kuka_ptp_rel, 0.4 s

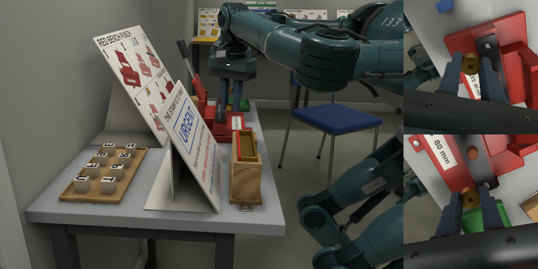R joints 91 24 -81 89 -90 99 -15, 487 -79 881, 0 0 -100, 98 -19 0, 23. L joints 90 26 -80 91 -90 99 124, 482 88 878, 0 -1 -100, 86 -51 0, 23. Torso joints 259. Base. Camera 489 893 1126, 8 -92 -38, -100 -9 1

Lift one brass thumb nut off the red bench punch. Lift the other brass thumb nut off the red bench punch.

R: PTP_REL {A1 -1.83, A2 1.21, A3 -0.69, A4 5.21, A5 -1.04, A6 -1.31, A7 41.76}
R: GRIP(14.7)
L: PTP_REL {A1 -2.18, A2 1.24, A3 -0.83, A4 4.91, A5 -1.31, A6 -1.62, A7 -27.71}
L: GRIP(14.1)
